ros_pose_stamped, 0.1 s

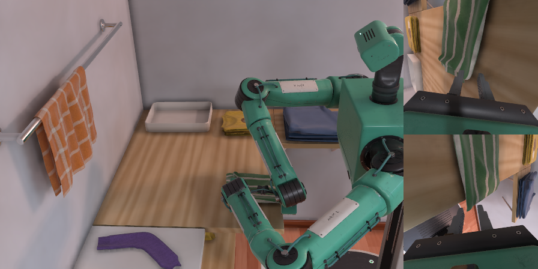R 330 33 817, -1 -70 -71, -1 -71 70, 29. L 497 29 817, -1 -70 -71, 2 71 -70, 30. Base. Camera 458 1233 1807, 11 -85 -51, -99 -9 -6
right_pose: {position: {x: 0.3297, y: 0.0330, z: 0.8175}, orientation: {x: 0.925, y: -0.008, z: -0.005, w: 0.380}}
right_gripper: {position: 0.0295}
left_pose: {position: {x: 0.4967, y: 0.0289, z: 0.8174}, orientation: {x: -0.010, y: -0.925, z: 0.381, w: 0.003}}
left_gripper: {position: 0.0299}
base: {forward: 0.0000, left: 0.0000, turn_left: 0.000}

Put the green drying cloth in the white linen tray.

right_pose: {position: {x: 0.3308, y: 0.0422, z: 0.8433}, orientation: {x: 0.937, y: -0.008, z: -0.003, w: 0.348}}
right_gripper: {position: 0.0335}
left_pose: {position: {x: 0.4965, y: 0.0386, z: 0.8432}, orientation: {x: -0.011, y: -0.937, z: 0.349, w: 0.001}}
left_gripper: {position: 0.0329}
